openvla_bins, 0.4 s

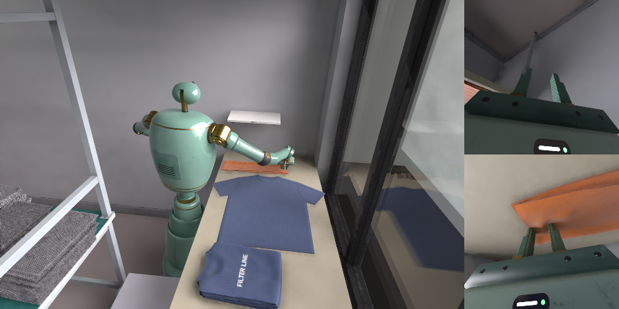R 393 98 2075, 5 55 83, -99 -6 10, 28. L -327 30 2166, 34 69 64, -56 -39 73, 39. Base. Camera 1877, 1 -88 -47

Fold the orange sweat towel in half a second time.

124 128 128 128 128 129 41 128 128 128 128 128 128 90 128 128 128
